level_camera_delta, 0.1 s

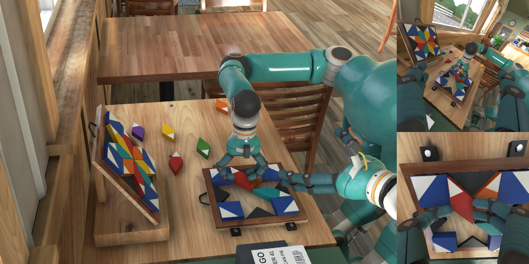R 123 772 948, 1 100 0, 99 0 14, 33, tips 0 -26 130, 12 24 131, -12 24 131. L 226 503 687, -49 21 84, 77 -35 54, 126, tips 0 75 145, 12 -74 147, -12 -74 147. Base. Camera 801, 0 55 84, 100 -1 0

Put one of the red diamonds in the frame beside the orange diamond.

R500501503500500500485t500505498i500496498m500495498 L500500500 B500500500
